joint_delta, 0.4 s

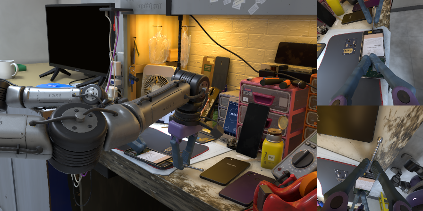R joints 79 27 -57 42 69 -97 -84, 670 -329 26, 3 12 -99, -99 -9 -4, 6. L joints 73 -7 -68 43 -92 46 -35, 653 -173 24, 27 -75 -61, -94 -33 0, 0. Torso joints 20. Camera 111 -882 386, 63 73 -26, 76 -65 2

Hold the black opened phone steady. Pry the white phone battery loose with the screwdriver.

R510468569332579497387494 L497495500489502500493500
